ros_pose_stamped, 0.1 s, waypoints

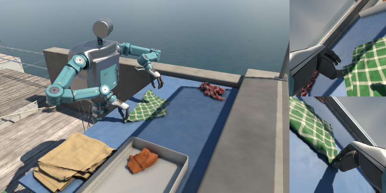R 465 -250 24, 10 1 -99, 97 21 10, 0, tips 15 40 124, 22 51 126, 3 47 124. L 535 62 133, 17 -2 -99, -97 17 -17, 28, tips 15 -25 124, 21 -69 125, 4 -69 125. Base. Camera 1160 -1148 752, -46 76 -46, 86 50 -3
right_pose: {position: {x: 0.4655, y: -0.2503, z: 0.0244}, orientation: {x: 0.627, y: 0.777, z: 0.038, w: 0.037}}
right_gripper: {position: 0.0000}
right_thumb: {thumb_x: 0.0147, thumb_y: 0.0396, thumb_z: 0.1240}
right_index: {index_x: 0.0218, index_y: 0.0509, index_z: 0.1259}
right_middle: {middle_x: 0.0028, middle_y: 0.0469, middle_z: 0.1240}
left_pose: {position: {x: 0.5351, y: 0.0619, z: 0.1327}, orientation: {x: -0.642, y: 0.762, z: -0.064, w: 0.057}}
left_gripper: {position: 0.0284}
left_thumb: {thumb_x: 0.0154, thumb_y: -0.0254, thumb_z: 0.1242}
left_index: {index_x: 0.0212, index_y: -0.0687, index_z: 0.1251}
left_middle: {middle_x: 0.0043, middle_y: -0.0690, middle_z: 0.1253}
base: {forward: 0.0000, left: 0.0000, turn_left: 0.000}

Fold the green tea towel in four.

right_pose: {position: {x: 0.4710, y: -0.2284, z: 0.0242}, orientation: {x: 0.642, y: 0.765, z: 0.040, w: 0.038}}
right_thumb: {thumb_x: 0.0202, thumb_y: 0.0744, thumb_z: 0.1055}
right_index: {index_x: 0.0178, index_y: 0.0240, index_z: 0.1116}
right_middle: {middle_x: 0.0053, middle_y: 0.0376, middle_z: 0.1184}
left_pose: {position: {x: 0.5357, y: 0.0621, z: 0.1331}, orientation: {x: -0.642, y: 0.762, z: -0.064, w: 0.057}}
left_gripper: {position: 0.0291}
left_thumb: {thumb_x: 0.0154, thumb_y: -0.0255, thumb_z: 0.1242}
left_index: {index_x: 0.0213, index_y: -0.0686, index_z: 0.1251}
left_middle: {middle_x: 0.0040, middle_y: -0.0691, middle_z: 0.1247}
base: {forward: 0.0019, left: -0.0068, turn_left: -0.015}
